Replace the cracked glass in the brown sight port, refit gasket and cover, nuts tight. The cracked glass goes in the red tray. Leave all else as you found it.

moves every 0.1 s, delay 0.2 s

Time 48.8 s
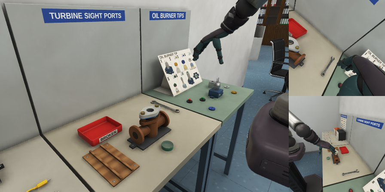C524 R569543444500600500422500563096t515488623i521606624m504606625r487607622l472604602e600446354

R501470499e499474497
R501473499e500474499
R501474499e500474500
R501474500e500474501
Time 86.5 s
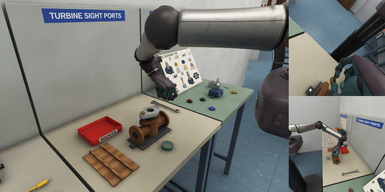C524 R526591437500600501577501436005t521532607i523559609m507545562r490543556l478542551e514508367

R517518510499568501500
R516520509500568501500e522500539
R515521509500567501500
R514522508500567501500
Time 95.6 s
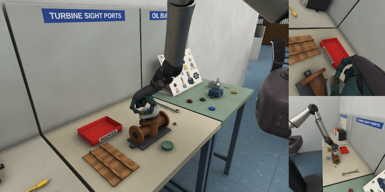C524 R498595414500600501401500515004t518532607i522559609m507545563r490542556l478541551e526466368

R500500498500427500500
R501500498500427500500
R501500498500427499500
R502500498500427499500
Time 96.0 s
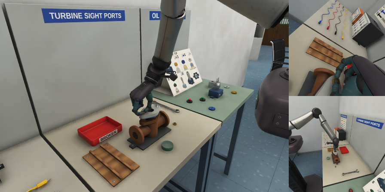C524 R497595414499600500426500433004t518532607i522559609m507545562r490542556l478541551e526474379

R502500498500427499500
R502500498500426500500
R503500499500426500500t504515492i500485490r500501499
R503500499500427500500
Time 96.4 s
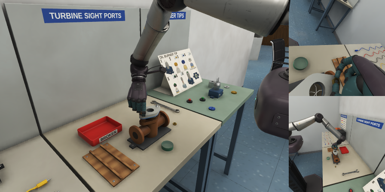C524 R497595413500600500506500400004t518532607i522559609m507545562r490542556l478541551e522486380

R503501499501427500500e482516452
R503501500501427500500e479522433
R503501500501426500500i503486491e481526416
R503501501500426500500e488528409
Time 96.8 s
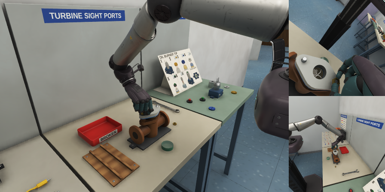C524 R498595412499600500587500451005t519532607i518559609m507545562r490543556l478541551e514494363

R503501501500426500500e498522408
R502501502501426500500t501512494i501489494e506514415
R502501503501426500500t500504498i500496498e512508424
R501500503502430500500t500499500i500501500
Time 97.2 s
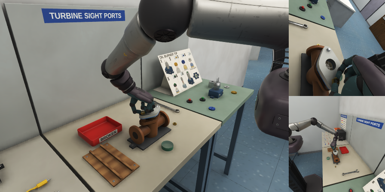C524 R499595412500600499596501526005t520532607i519559608m507545562r490543556l478541551e511500339

R501500502502451500500t499496501i500503500
R500499501502474501500t499494501i500505500
Rt498493500i499509499m500499505r500498504l500500503
R499499501501498501500t497496499i499506500m500498507r500499504l500499503
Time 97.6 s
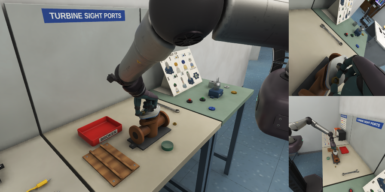C524 R500595413501600499552500585011t520528608i518562608m507545562r490543556l478541551e516498317

Rt498501499m500499509r500500505l501498506
Rr500499505
Ri500499499m499501504r500500503l500500503
R500500501r500500502l500500502
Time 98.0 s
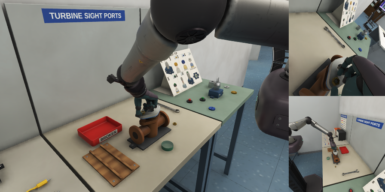C524 R499595413500600500550500586015t518525607i517568608m507543571r490542561l478540556e516498317

Rr500500502
Rm500500501
Rl501500501
Rr500499501
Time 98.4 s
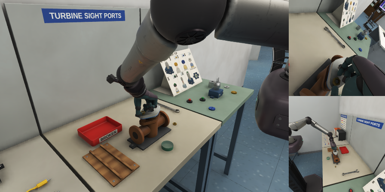C524 R499595413500600500551500586014t518526607i518567607m506544574r490541565l478539559e516498317

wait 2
R501499499499524500500
R500500499499548501500
R500500499500565500500
R500500499500570500500
R501499499500571499500
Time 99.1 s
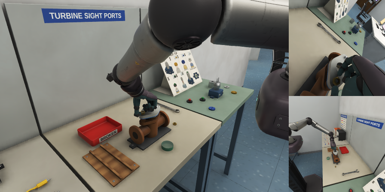C524 R498595413499600500569501572014t517526607i518567607m506543574r490540566l479539559e515502320

R501498499499571500500
R501498500499571500500
R500499500499571500500
R500499501499571500500
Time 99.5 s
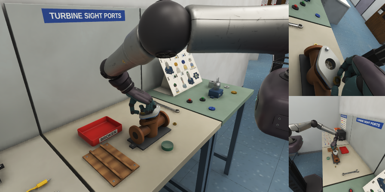C524 R498595412500600501600500496014t517526607i518567607m506543574r490540566l479539559e511507341

R500499501499571501500
R500498501499571501500
R500498501499571501500
R501499502499571501500
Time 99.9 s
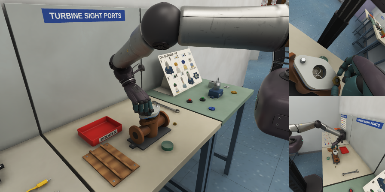C524 R497595413500600501563501422014t517526607i518567607m506543574r490540566l479539559e512506360

R501499502499571501500
R501499502499571501500
R502499502500570501500
R502499502500570500500e502471485
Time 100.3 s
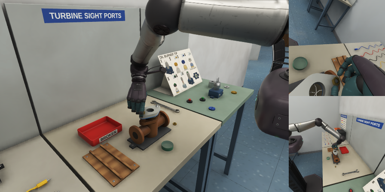C524 R497595413500600500482500402014t517526607i518567607m506543574r490540566l479539559e515498368

R503499501500570500500
R503499502500570500500e501472471
R503499501500570500500
R504499501501569500500e501477457
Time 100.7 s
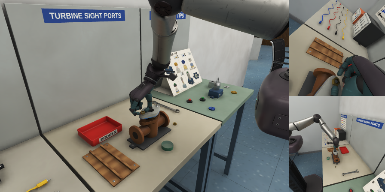C524 R497595414500600500409500459014t517526607i518567607m506543574r490540566l479539559e516485361

R504499500501569500500e502480452
R504499499501570500500e504483450
R503499499501570500500e506484453
R503500498501570500500
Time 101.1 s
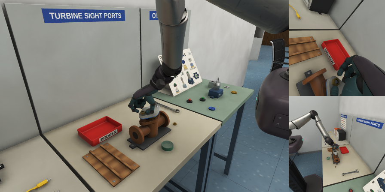C524 R498595414500600499405500532014t517526607i518567607m506543574r490540566l479539559e516479351

R502499498501570500500
R501499498500570499500
R500499497500570499500e499504493
R500500497500569499500
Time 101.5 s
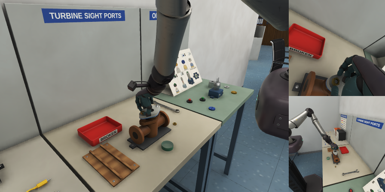C524 R499595414499600500462500593014t517526607i518567607m506543574r490540566l479539559e519474337

R499499498500569499500
R499499498500570500500
R498499498500570500500
R498499499500570499500
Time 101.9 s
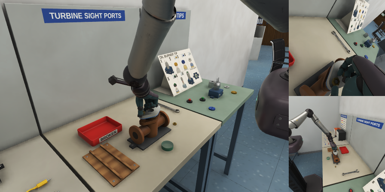C524 R499595413499600500545500589014t517526607i518567607m506543574r490540566l479539559e517476336

R498499499499569499500t500505500i500496501
R498499500499569500500
R498499501499565500500i500495500
R499499502499546500500t500498499i501494499
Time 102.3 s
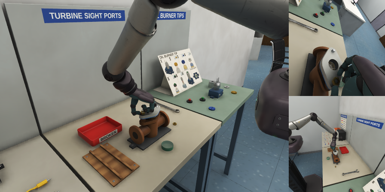C524 R499595412500600501597500524013t517527607i517566608m506543574r490540566l479539559e514487349

hold
Ri501495500
Ri500499500
Rt500504499i500496498m500500499r500500499l500500499
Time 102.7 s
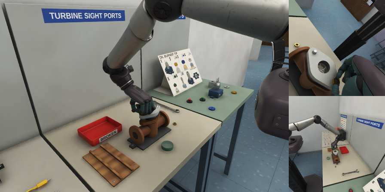C524 R498595412501600500593499464008t517528606i518560608m506543574r490540566l479539559e515492363

Rt501509497i501493495m500500497r500500497l500500497
Rt501510496i502490494m500500497
R500499501500496500500m500500497r500500497l501500497
R501499501500476500500t501509496i502488494m500500497r500500497
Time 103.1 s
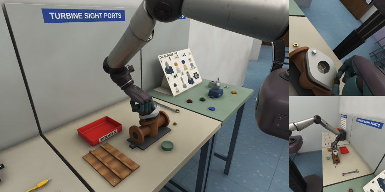C524 R498595412500600500593500463005t517531605i518559608m506543573r490540565l479539558e515492363

R502500501500453501500m500500497l501501498
R503500502501436501500m500500497r500500497l500501498
R503500502501430500500m500500497l500500498
R502500503501428499500m500500497r500501497l500500498
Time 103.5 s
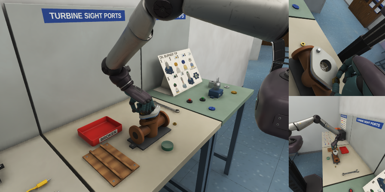C524 R498595412500600500599500486004t518532606i518560608m506544569r490540561l479540555e514490358

R502500503500427499500
R501500503500427500500m500501497l500501498
R501500503500428500500
R500500503501428500500r500501499l500501499
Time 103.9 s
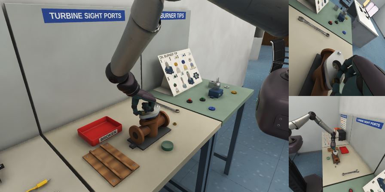C524 R499595413500600500576500565004t517532606i518560608m506544565r490541558l479540553e515481340

R500500503501428500500
R499500503501428500500e501495509
R499500503500429500500r499501499e497502520
R498500502500429500500
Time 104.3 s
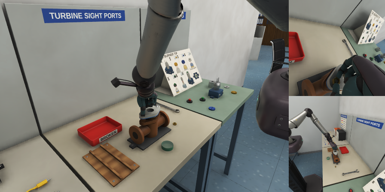C524 R499595413500600500487500599005t517532606i518560609m506545563r490542557l478541551e519473335

R498500501500429500500e494514541
R498500501500428500500e494517547
R498500500499428500500
R498500500499428500500e497524548
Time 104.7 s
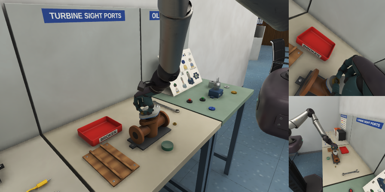C524 R498594414500600500423500563005t517532606i518559609m506545563r490542556l478542551e518475344

R498500499499428501500
R499500499499428501500e498531536
R499500498499429501500
R500501498500429500500
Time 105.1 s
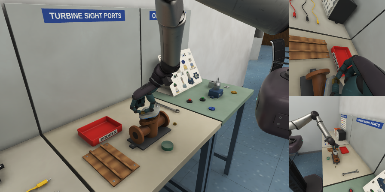C524 R497594414500600501404500471005t518532607i518559609m506545563r490542556l478542551e516485363

R500501498500428500500e497534514
R501501498500428500500
R501501498500428500500
R502501498500429500500
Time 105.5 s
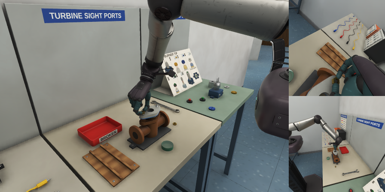C524 R497594413500600501450500413005t518532607i518559609m506545563r490542556l478542551e516493368

R502501498500428500500
R503501499500428499500
R503501499500428499500t500507497i502491495r500501500
R503501500500429500500t500502499i501497499r500501500
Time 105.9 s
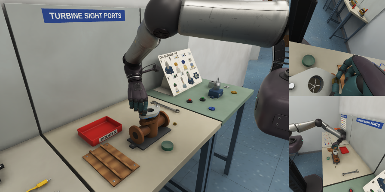C524 R497594413499600500534500406005t518532607i518559609m506545563r490542556l478542551e514502365

R503500500500432500500t500499500i500501500r500499500
R502500501500452500500t500496501i499503500r500499500
R501500501501475499500t500494501i499505500
Rt499493500i499508499m500499505r500500503l500500503
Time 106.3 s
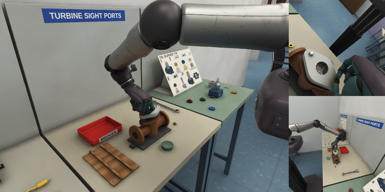C524 R498594412499600499593500464006t518532607i518560609m506545563r490542556l478542551e511505350

Rt499498499i500505499m500500506r500499504l500499503
Rm500500506r500499507l501498506
R501499500500504501500m500500506l501499503
R501500500500524501500m500499505r500500504l500500503
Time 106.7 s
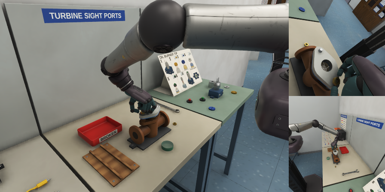C524 R498595412500600500599500485016t518525607i517568608m506544567r490541559l478541553e511506345

R501500500500547501500l500500502
R500500501500564500500r500500502
R500499502499570500500
R500498501499572500500l501500501
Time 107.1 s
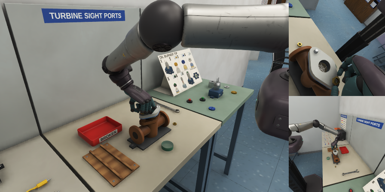C524 R498595412500600501588501453014t517526606i518568608m506543574r490541565l478540558e512506355

R500498501499573501500
R500499501499573501500l500499501
R500499502500573501500
R501499502500572501500e504474501
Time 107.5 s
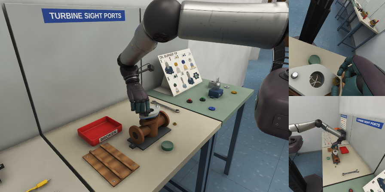C524 R497595413500600501532500405014t517526606i518568608m506543574r490541566l479540559e514502366

R501499502500572501500
R502499502500572501500l501500500
R503499502499572500500e502471480
R504499502500571500500
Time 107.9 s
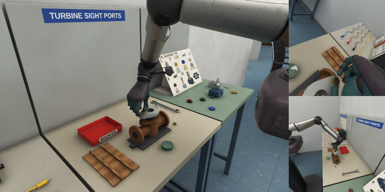C524 R497595413500600500438500422014t517526606i518568608m506543574r490541566l478539560e516490366

R503499501500571500500
R503499500501571500500e502474459
R504499500500571500500
R504500499501571500500e503482449
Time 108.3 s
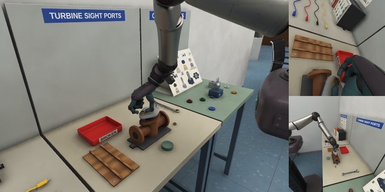C524 R497595414500600500400500497014t517526606i518568608m506543574r490541566l479539560e517480356

R504499500501571500500e505486451
R503499499501571500500e506489456
R503499498500571500500
R502499497500571500500
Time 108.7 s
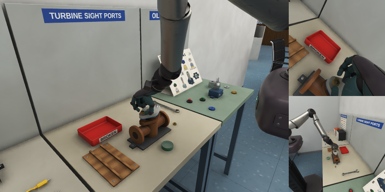C524 R498595414500600500433500575014t517526606i518568608m506543574r490541566l479539560e518474340

R501500497500572499500e498507489
R500500496500571499500
R499499497500571499500
R499499498500571499500
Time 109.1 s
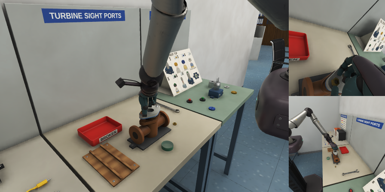C524 R499595414499600500515501599014t517526606i518568608m506543574r490541566l479539560e518475335

R498499498499571499500
R498499499499571499500
R498499499499571500500t500505500i500495500
R498499500499571500500
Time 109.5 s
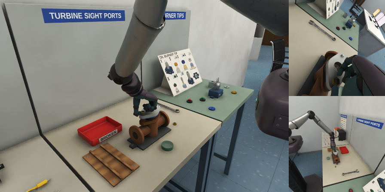C524 R499595413499600500585500552014t517526606i518568608m506543574r490541566l479539560e514484344

R498499501499567500500i500495500
R499499502499547500500t500497500i501495500
Rt500497500i501495500
Ri501495500
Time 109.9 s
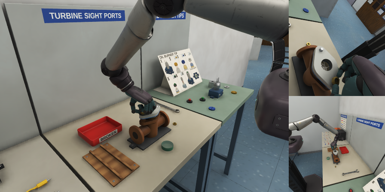C524 R498595412500600500598501480008t517530607i518563608m506543574r490541566l479539560e514490358

R500499501500501500500t500501499i500499499
Rt500505498i500496497m500500499r500500499l500500499
Rt501508497i501493495m500500497r500500497l500500497
Rt501509496i502490494m500500497l501500497
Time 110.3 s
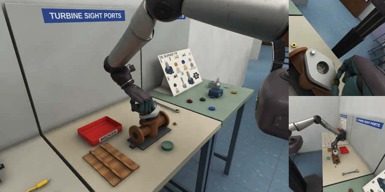C524 R498594412500600500592500460009t517528606i519559608m506543574r490541566l479539560e515492363

R501499501500495501500t501507497m500500497r500500497l501501497
R502499501500476501500t501509497i503488494m500500497r500500497l501501497
R503499501500454500500m500500497
R503500502501438500500m500500497r500500497l500500498
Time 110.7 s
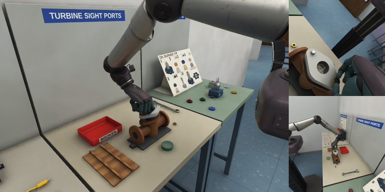C524 R498595412500600500592500461005t518532605i518560608m506543570r490540563l479539556e515492363

R502500502501432500500m500500497l500500498
R502500503501430500500m500500497r500501497l500500498
R502500503501430499500
R501500503501430499500m500501498r500501498l500501499e511472466
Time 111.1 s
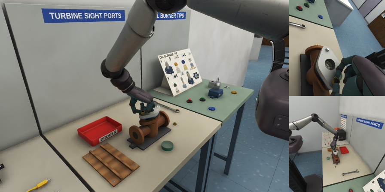C524 R499594412499600500595501532004t517533606i522560608m506543566r490540559l479540553e514484345

R501499503500430499500
R500500503500430500500
R500500503500430500500t503508495i499488493m500501499r499501499l500501499
R499500503501431500500
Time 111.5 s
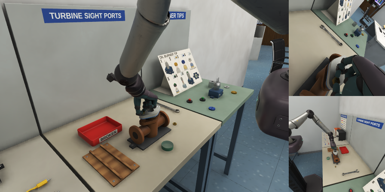C524 R499594413500600500539500592004t517533606i522559608m506544564r490541557l478541552e518475336

R499500503500431500500
R499500502500431500500e495507523
R498500502500430501500
R498500501500430501500
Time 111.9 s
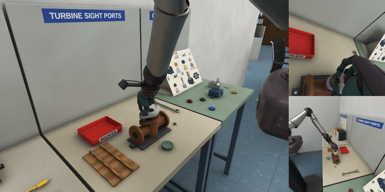C524 R499594414500600500467500594005t517532606i520559609m506545563r490542556l478542551e519473336

R498500500500431501500e495518547
R498500500499431501500
R498500500499431500500
R498500499499430500500e498527539
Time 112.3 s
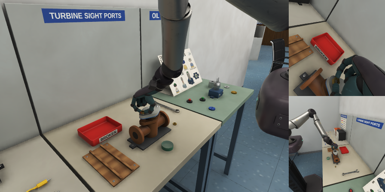C524 R498594414500600501407500538005t518532606i520559609m506545563r489542556l478542551e517476350

R499500498500430500500
R499500498500430501500
R500500498499431500500
R501500498499431500500e497532513
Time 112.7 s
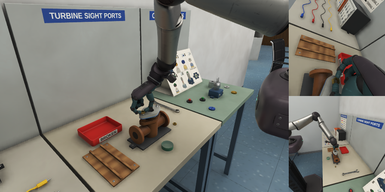C524 R497594414500600500410500456005t518532606i520559608m506545563r489542556l478542551e516485363

R501500498500431500500t502507497i500490495
R502500498500431500500t501502499i500497499
R502500498500435500500t500499500i500501500
R502501499500454500500t500496501i501503500
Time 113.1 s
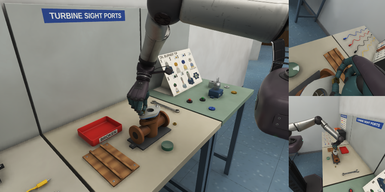C524 R497594413500600500473500404005t518532607i520559609m506545563r489542556l478542551e515495368

Rt499494501i500505499
R501500500500493500500t498493500i499508499m500499505r500500503l500499504
Rt499497499i498505499m500499506r500499504l500499503
Rt500500499i498502500m500500506r500498507l501498506
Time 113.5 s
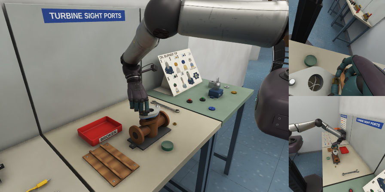C524 R497594413500600500533500406012t518527608i520564608m506545563r489542556l478542551e514501366

R501499501500504500500m500500506l501499503
R501499501500525500500t500501500i499500500m500499505r500499505l500500503
R501499502500548500500r500500502l500500502
R502499502500566500500m500500502r500500502
